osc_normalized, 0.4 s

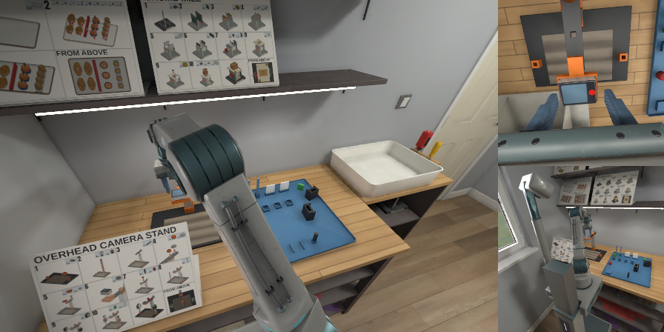R 589 213 289, 2 0 -100, -1 -100 0, 66. Base. Camera 7 125 775, 77 -24 -59, -30 -96 0

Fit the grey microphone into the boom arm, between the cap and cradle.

[-0.193, -0.481, 0.021, 0.004, -0.058, 0.001, -0.07, 0.000, 0.000, 0.000]
